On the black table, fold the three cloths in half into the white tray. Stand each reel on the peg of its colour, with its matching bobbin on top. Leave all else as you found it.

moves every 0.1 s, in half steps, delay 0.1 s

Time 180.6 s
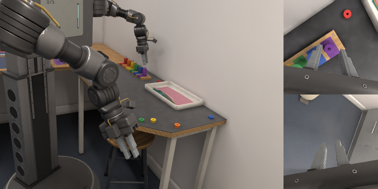C523 R502619405548585477577447464021e434523384 L517615649526596493473500404042e441532664

L549500460500482500500e558510496
L560506456500480500500e573508493
L561514457500478500500
L560528462500480500500
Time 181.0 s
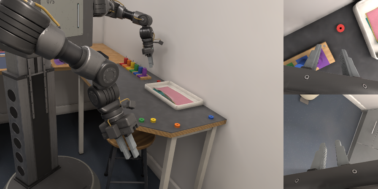C523 R502620405548585477577447464021e434523384 L528616641526596496487500401042e452534663

L555544465500482500500
L546558473500486500500
L534566481500490500500
L518564491500494500500
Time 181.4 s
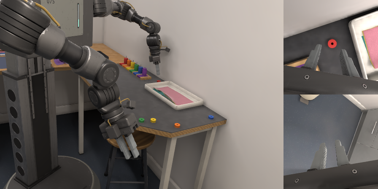C523 R502620405548585477577447464021e434523384 L539626634526597500499500400042e469534660

L505554497e536490488
L498538499e529486490
L497526500e518488494
L499514502e511492496
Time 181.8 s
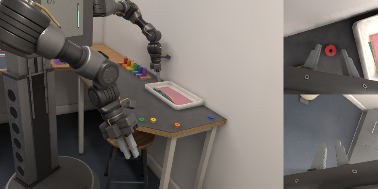C523 R502620405548585477577447464021e434523384 L541637633526597500501500400042e479532657

L500506500e507492498
hold
hold
hold
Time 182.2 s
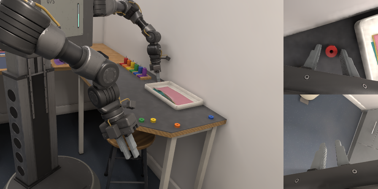C523 R502620405548585477577447464021e434523384 L541638634526597500501500400042e481530656

L500500500500500500477
hold
hold
hold
hold
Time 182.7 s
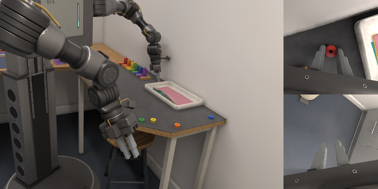C523 R502620405548585477577447464021e434523384 L541638634526597500501500400025e481530656

hold
hold
L498498499500500500490
hold
L500500500
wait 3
L500492500
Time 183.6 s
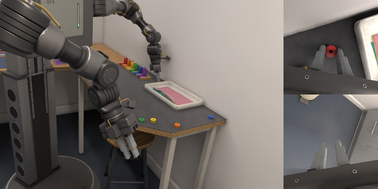C523 R502620405548585477577447464021e434523384 L541638634526597500501500400025e481530656

L500484500e495494503
L498468499e486490507
L496452502e474488512
L487434513500502500500e453492519
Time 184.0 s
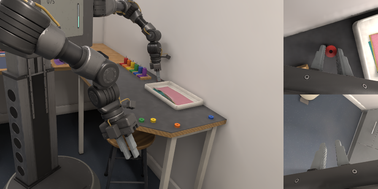C523 R502620405548585477577447464021e434523384 L541635633526597500501500400025e479529657

L473428527500504500500e434496523
L460434542500504500500e419494526
L450446554500506500500e417490522
L442464564500508500500e412490518
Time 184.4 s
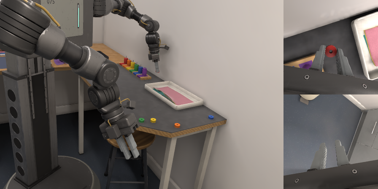C523 R502620405548585477577447464021e434523384 L535620639526596500499500400025e466528661

L437476570502508501500e413490514
L433484575500508500500e420488509
L432488576500508500500e422488506
L433490577500508500500e428488503
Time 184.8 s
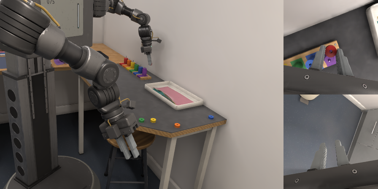C523 R502620405548585477577447464021e434523384 L522614653526596498493500400025e448525664

L435494579500508500500
L437498580500508500500
L437500583500508500500
L438500584502508501500
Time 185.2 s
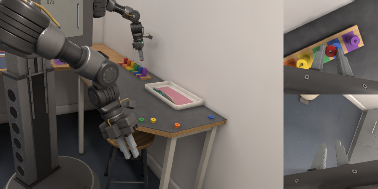C523 R502620405548585477577447464021e434523384 L508613670526596496486500401025e434522664

L443500585502508501500
L446500585500508500500
L447500583501508498500
L451500579501508498500
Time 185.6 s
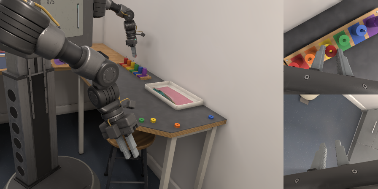C523 R502620405548585477577447464021e434523384 L495613688526597494480499402025e429519663

L456500572502508501500
L462500565502506501500
L468502557502506501500
L475502546e522516502
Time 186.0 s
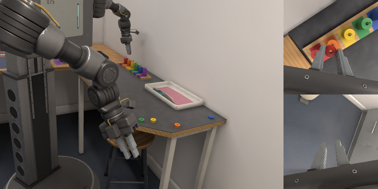C523 R502620405548585477577447464021e434523384 L485613703526596493474500403025e432518664

L481502536500502500500
L488502521500502500500
L493500512
hold
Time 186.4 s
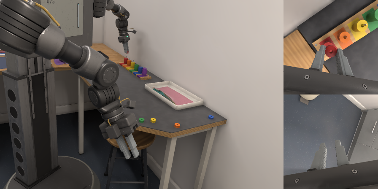C523 R502619405548585477577447464021e434523384 L481614711525596493472500404025e436521664

hold
hold
hold
L499508502
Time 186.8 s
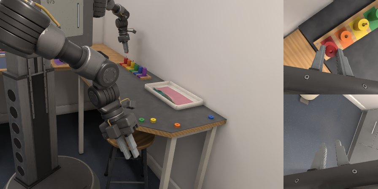C523 R502620405548585477577447464021e434523384 L481613712525597493472500404025e436521664

L499514502
L499520502
L499522502
L500520500
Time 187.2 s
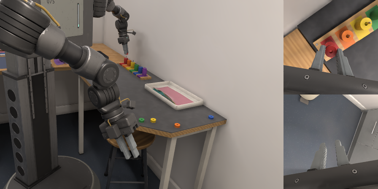C523 R502620405548585477577447464021e434523384 L480617712525597493472500404025e437523664

L500518500
L500516500
L500516500
L500516500
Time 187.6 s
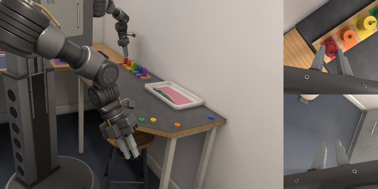C523 R502620405548585477577447464021e434523384 L480621712525597493472500404025e438526664

L500514500
L500510500
L498506499
hold
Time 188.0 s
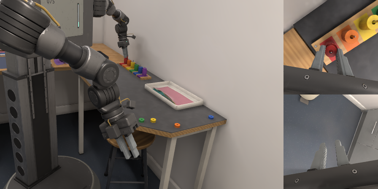C523 R502620405548585477577447464021e434523384 L481623712525597493472500404025e439528664

hold
hold
L500500500500500500511
hold
hold
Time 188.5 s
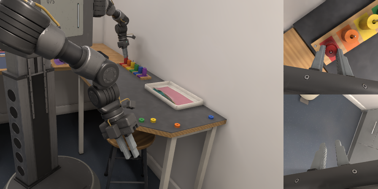C523 R502620405548585477577447464021e434523384 L480624712525597493472500404025e439528664

hold
L500498500
L500492500
L500484500
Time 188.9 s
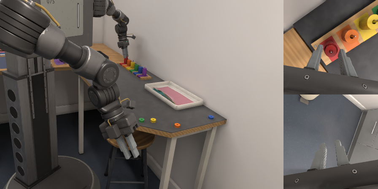C523 R502620405548585477577447464021e434523384 L480623712525597493472500404036e439528664

L498472499
L500462500
L500466500
L498474499
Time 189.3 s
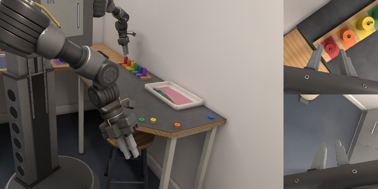C523 R502620405548585477577447464021e434523384 L480617712525597493472500404036e437524664

L500486500
hold
hold
hold
